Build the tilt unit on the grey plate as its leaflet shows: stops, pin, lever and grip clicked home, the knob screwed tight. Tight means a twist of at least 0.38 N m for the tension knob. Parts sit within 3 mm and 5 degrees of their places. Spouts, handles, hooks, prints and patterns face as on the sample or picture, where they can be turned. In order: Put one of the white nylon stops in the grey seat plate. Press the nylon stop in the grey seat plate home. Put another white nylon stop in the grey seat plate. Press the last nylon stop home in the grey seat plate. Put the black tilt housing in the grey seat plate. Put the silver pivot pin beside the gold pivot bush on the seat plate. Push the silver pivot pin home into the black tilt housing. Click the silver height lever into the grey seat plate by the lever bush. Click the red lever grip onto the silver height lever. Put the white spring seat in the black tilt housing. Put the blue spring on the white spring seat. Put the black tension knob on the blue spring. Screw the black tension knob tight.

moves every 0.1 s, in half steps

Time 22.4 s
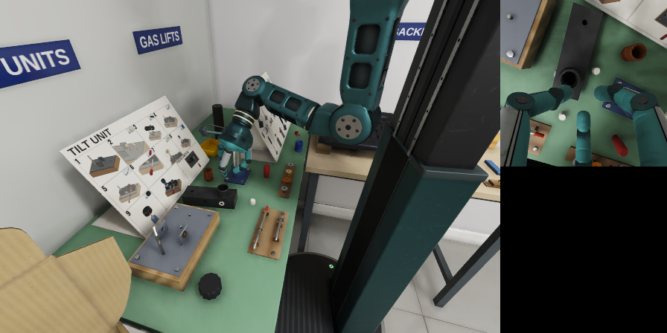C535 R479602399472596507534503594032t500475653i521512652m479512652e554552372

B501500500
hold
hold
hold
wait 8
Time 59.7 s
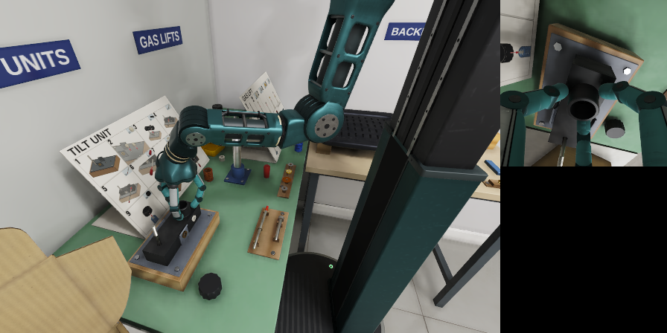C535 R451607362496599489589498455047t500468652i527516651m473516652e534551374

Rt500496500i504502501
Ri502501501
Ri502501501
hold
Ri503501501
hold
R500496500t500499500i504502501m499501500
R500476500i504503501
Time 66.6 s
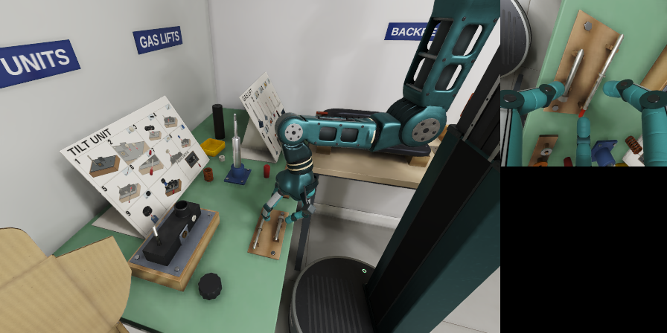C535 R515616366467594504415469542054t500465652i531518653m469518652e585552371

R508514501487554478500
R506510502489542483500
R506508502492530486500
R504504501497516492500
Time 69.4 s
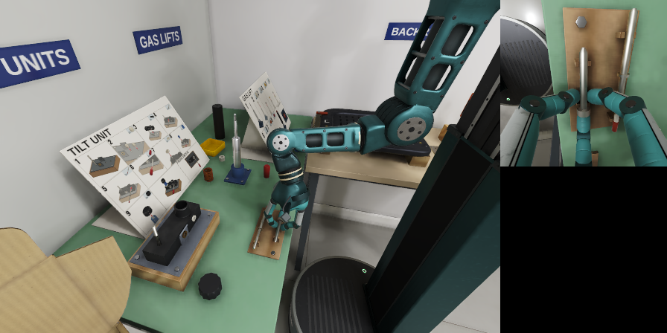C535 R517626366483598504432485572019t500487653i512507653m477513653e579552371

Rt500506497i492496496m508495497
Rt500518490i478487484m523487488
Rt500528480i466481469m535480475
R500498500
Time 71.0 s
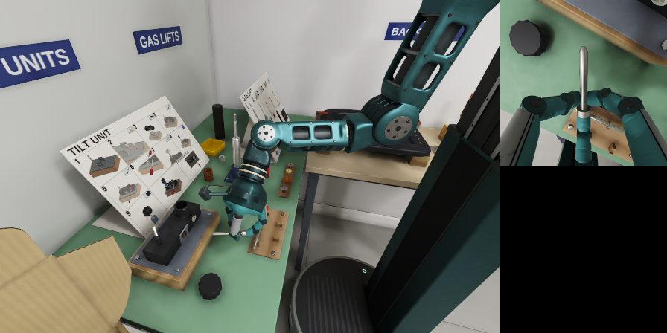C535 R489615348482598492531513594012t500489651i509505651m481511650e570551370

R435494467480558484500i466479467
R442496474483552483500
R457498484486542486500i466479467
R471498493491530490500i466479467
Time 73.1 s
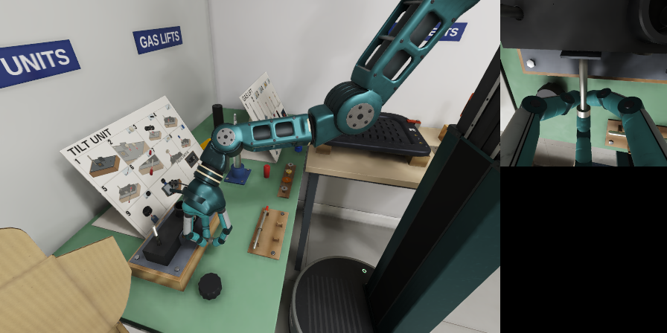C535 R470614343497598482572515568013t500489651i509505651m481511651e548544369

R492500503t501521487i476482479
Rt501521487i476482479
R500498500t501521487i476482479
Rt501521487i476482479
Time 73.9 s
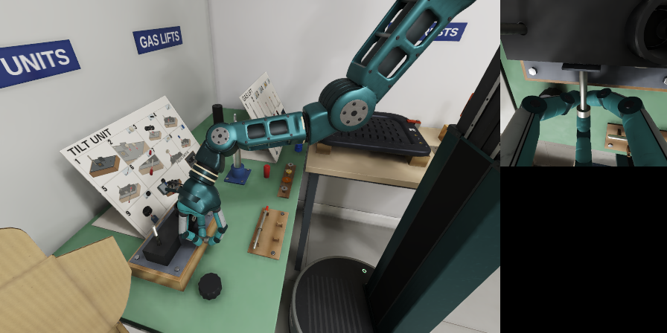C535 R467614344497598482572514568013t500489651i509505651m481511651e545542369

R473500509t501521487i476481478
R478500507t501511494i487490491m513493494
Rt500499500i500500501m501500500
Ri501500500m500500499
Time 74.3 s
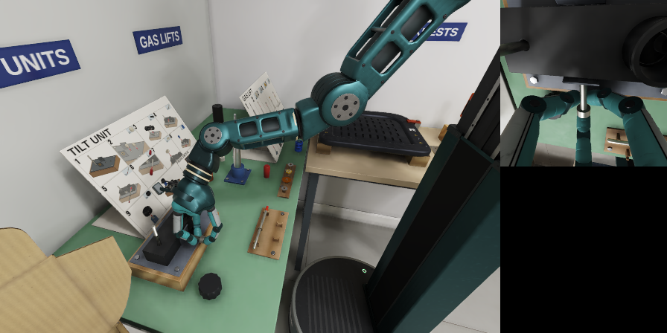C535 R464615344497598482572514568016t500487652i510506652m479512652e541539369

Rt500499500i501501500m500500499
Rt500499499i501501499m500500499
Rt500498499i502501499m499500499
Rt500489500i510506500m495503500
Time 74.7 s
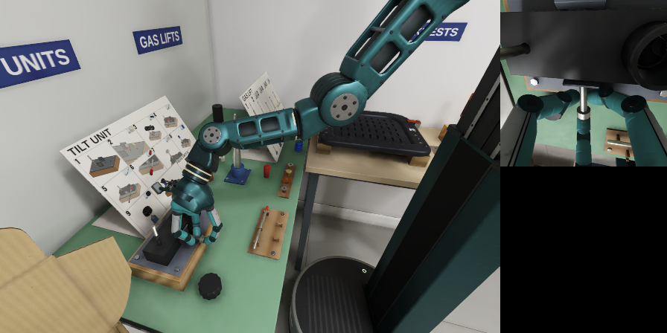C535 R463615345497598482572514568021t500486651i512507652m476514652e540539369

Rt500487500i512507500m494503500
Rt500491501i508505501m495503500
Rt500497501i503502501
R507500498m500500501
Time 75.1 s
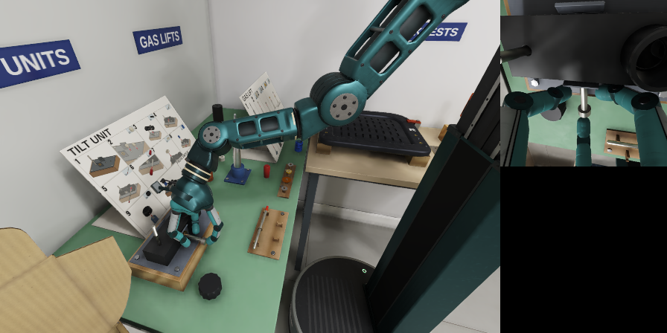C535 R463614345497598482572515568041t500474652i522513652m470518652e540539369

R519500494m503498500
R529502492500500504500t500505500i496498500
R533502491504500512500i496497500m504497500
R531504490507500520500t500505500i495497500m504498500
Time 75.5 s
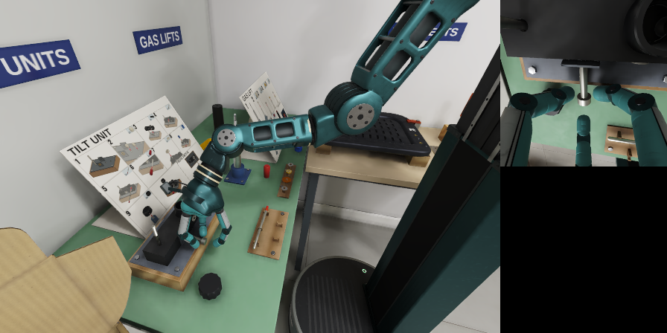C535 R469614343491598484571518568033t500479652i519511653m473515652e549544369

R527504491508500529500t500505500i495497500m504498500
R521504495509500533500t500505500i495497500m504498500
R514504497511500534500t500505500i495497500m504498500
R507506498510500536500t500505500i498499500m504498500
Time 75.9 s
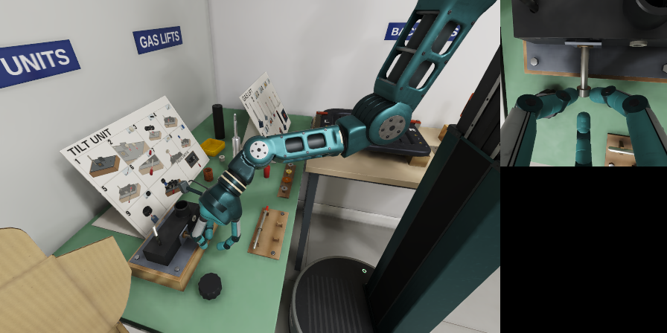C535 R472615342467594491565529570023t500483653i515509653m478513652e564550368

R503506497510500536500t500500499i500500499m504498500
R501506498510500536500t500499499m504498500
R498506499509498533500m504498500
R497504503506500524500m504498500
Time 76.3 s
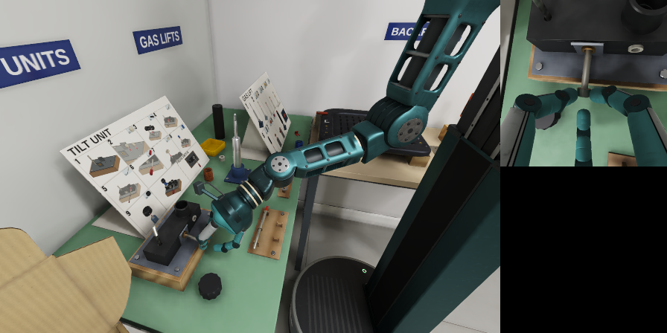C535 R472616342445583497556540573021t500482652i515509652m482510652e573551368

R490498505504500512500m504498500
R483494506m504498500
R478492507m504498500
R479492505m504498500
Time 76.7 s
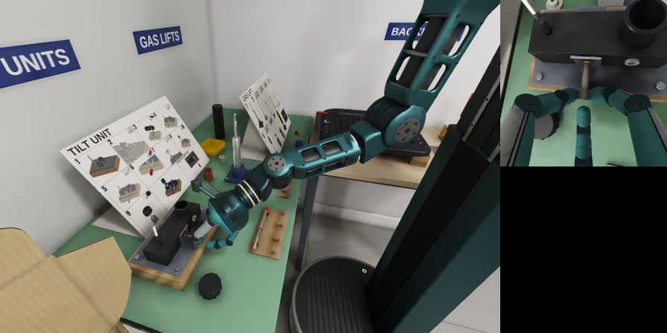C535 R468615343442582498555541573018t500482652i515509652m486508652e572551368

R479492505m504498500
R474492505m504497500
R476496506m501499500
R473498509t500506498i493496497m510494495
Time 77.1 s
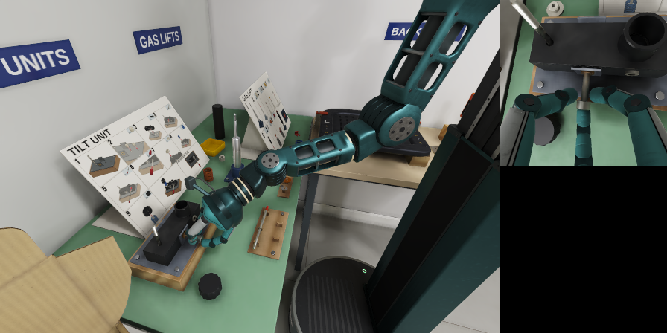C535 R465614344443582497555541573020t500483652i515509652m483510654e569551368

R469498510t500506497i492495496m512493494
R465498508t500506497i492495496m514492493
R463498507t500504498i494497497m516491493
R460496509i494496497m518490493
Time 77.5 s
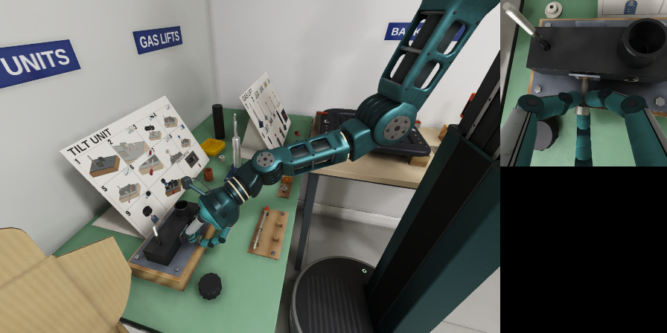C535 R463615345444583497555540573013t500489649i509505649m481511654e566550368

R460494509t500503499i494496497m520489491
R465494508t500504499i493496497m520488490
Rt500505498i492495496
Rt500506497i491494495m521488489
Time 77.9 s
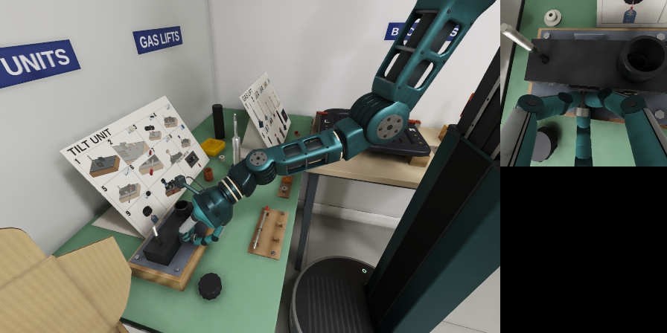C535 R460614346443582498555541573011t500488650i509505649m483510654e563549368

Rt500507496i490494494m522487488
Rt500508496i489493493m522487487
R484496503i488493493m523487487
R481496504t500509496i487492492m524486486
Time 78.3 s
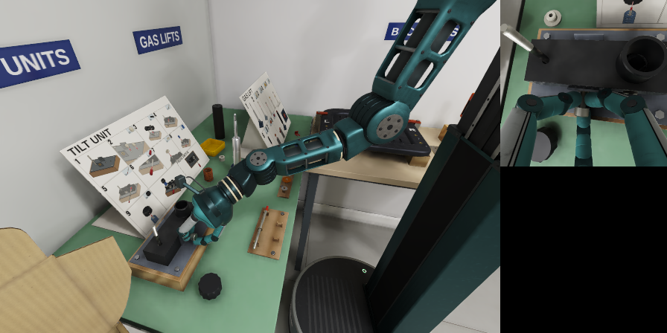C535 R460614346443582498555541573011t500489649i509505649m483510654e563549368

R479496505t500510495i486491491m525485485
R475496503
R473496505t500512494i485490490m527484483
R470496506m528484482
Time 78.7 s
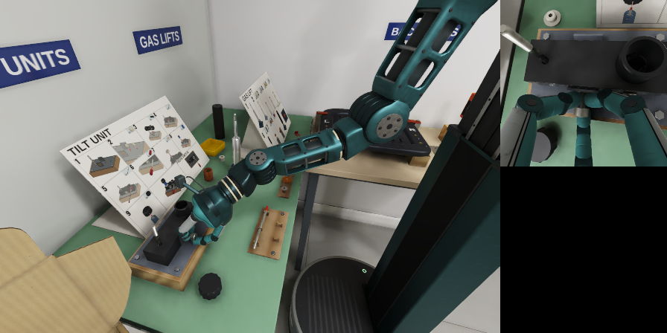C535 R459614346443582498555541573010t500489649i509505649m484509654e562549368

R468496505t500513493i483490488m529483480
Rt500514493m530483480
Rt500515492i482489487m531482479
Ri481489487m531482478
Rt500516491i480488486m532481477
R466494504t500517491i479488485m533481476
R464494506t500518490i478488484m534481475
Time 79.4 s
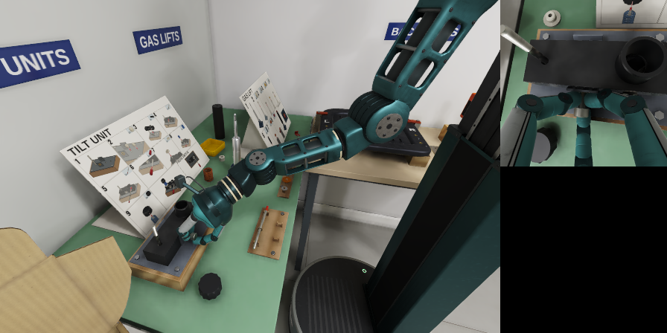C535 R459614346443582498555540573010t500489649i508505648m484509654e561549368

R461494507t500518489i478487483m534480474
R457494507t500519489i477487483m535480473
R456494509t500520488i476486481m536479471
hold
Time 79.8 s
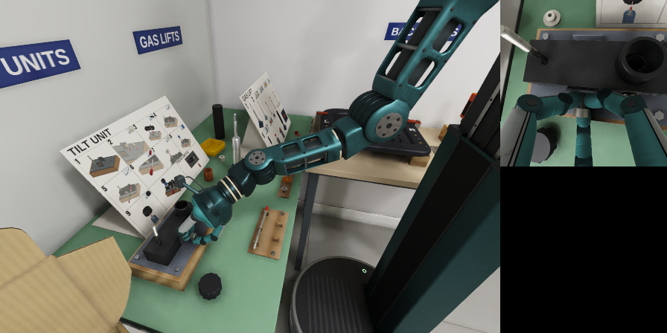C535 R459614346443582498555540573009t500489649i508505648m485509653e560548368

Rt500521487i475485480m537478470
Rt500522487i474485479m538478469
Rt500522486i473485478m539478467
R466494504
R484494498t500524485i472484476m540477465
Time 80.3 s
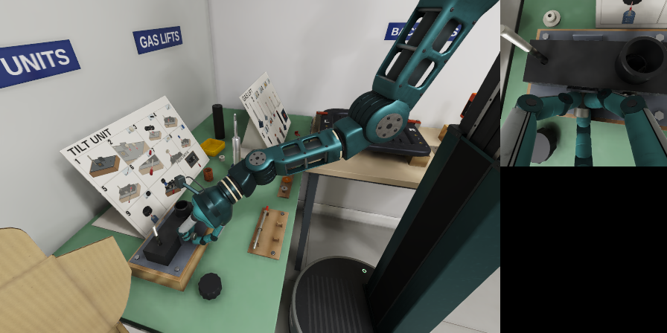C535 R459614346442582498555540573009t500489649i508505648m485509653e561549368

R495494496t500512493i484491489m523487486
R500494496t500499500i499500500m500500501
R501494496i501500500m499501500
R503496497t500498500i501501500
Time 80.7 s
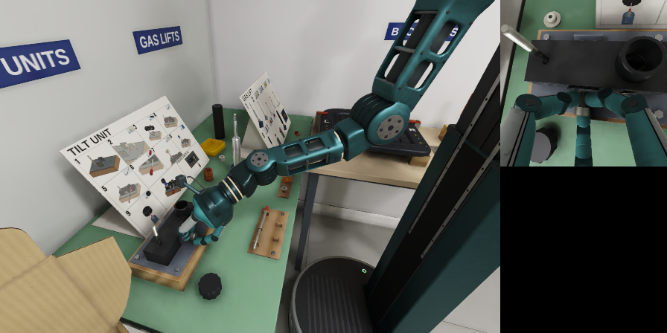C535 R460614346442581498555541573014t500487649i510506649m482511655e564549368

R504498495t500498500i501501500m500500499
Rt500497500i501501499m500500498
R504500495t500494502i507504501m496503498
R505500498t500493502i509505502m496502497
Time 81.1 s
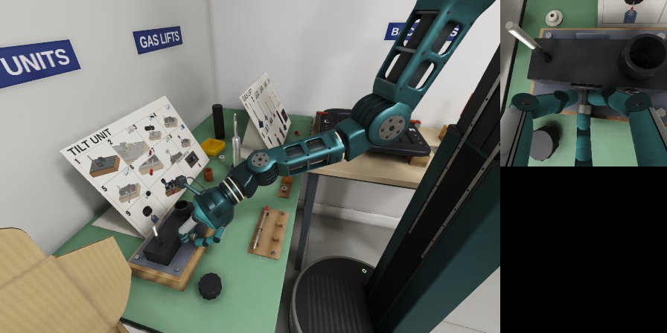C535 R460614345442581498555541573022t500482650i515508649m480512653e564549368

R506500500t500493502i510506503
R506500500t500495502i505503503m499500500
Ri502501501
R503500499
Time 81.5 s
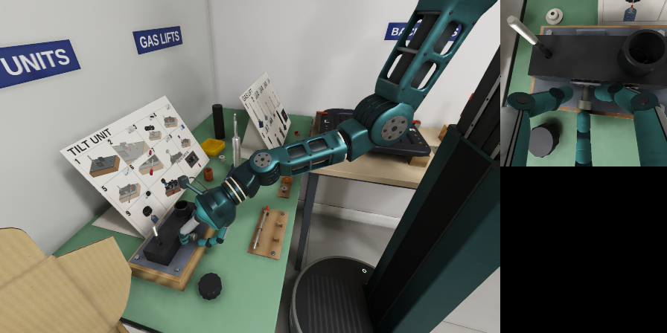C535 R461614345442581498555541573033t500476652i521512652m478513653e565550368

Rm501499500
hold
hold
R510500497
R517500496
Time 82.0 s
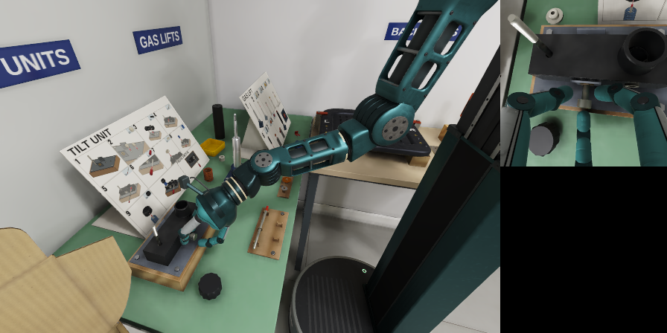C535 R462614345442582498555541573032t500476652i521512652m479512652e566550368

R522500493
R524500494t500503500i499499501m502499500
R519500494t500505500i497498501m504497500
R514502497t500505500i496498500
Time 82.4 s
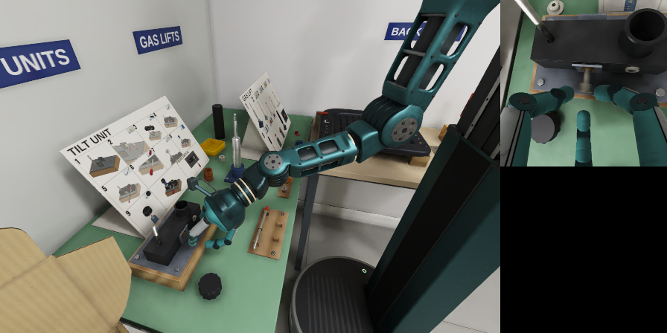C535 R466614343442582498555541573030t500478652i521512652m479512652e571551368

R507502498t500505500i495497500m504497500
R504504500t500505500i495497500m505497500
Rt500505500i495497500
Rt500505500i495497500m505497500
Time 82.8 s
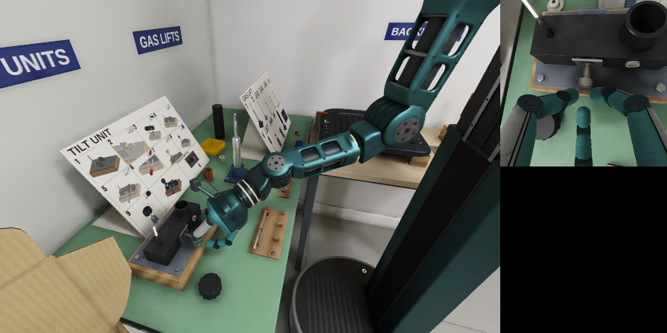C535 R468614343442581498555541573016t500485653i515509653m485508653e572551368

Rt500505500i495497500m505497500
Rt500505500i495497500m505497500
Rt500505500i495497500m505497500
Rt500505500i495497500m505497500
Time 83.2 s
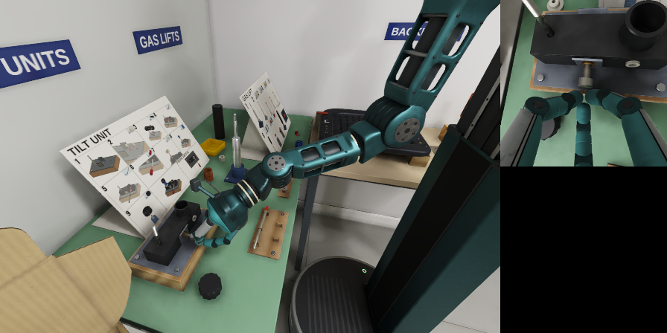C535 R468614343442581498555541573004t500491653i509505653m491505653e572551368

Rt500505500i495497500m505497500
R496500500t500505498i494496497m506496497
R493500502t500506497i493496496m507496496
R492500503t500506497i493496496
